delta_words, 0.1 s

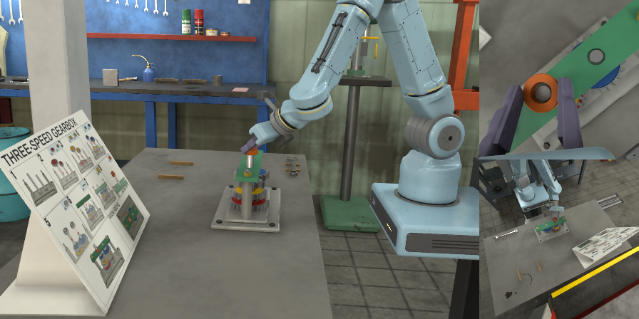R 46 272 1129, -60 67 43, 58 1 81, 36. Base. Camera 448, 1 26 96, 100 -2 0

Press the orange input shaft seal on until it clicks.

R down 11 tipaway 0 close 10 B500500500
